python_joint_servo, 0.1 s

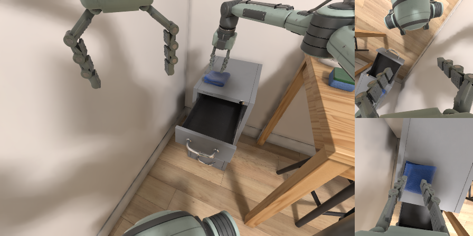R joints 92 40 -98 43 92 -76 -130, 743 -439 693, 18 -6 -98, -71 -69 -8, 40. L joints 140 14 -111 103 -43 77 -105, 406 -39 900, 0 0 -100, 0 100 0, 116. Torso joints 188. Camera 145 -27 1050, 67 -24 -71, -33 -94 0
right.servo_j([1.605, 0.694, -1.712, 0.759, 1.600, -1.334, -2.264])
right.gripper.move(0.040)
left.servo_j([2.448, 0.241, -1.930, 1.802, -0.749, 1.346, -1.839])
left.gripper.move(0.116)
torso.move(0.188)

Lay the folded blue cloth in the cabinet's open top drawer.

right.servo_j([1.636, 0.702, -1.697, 0.738, 1.606, -1.396, -2.298])
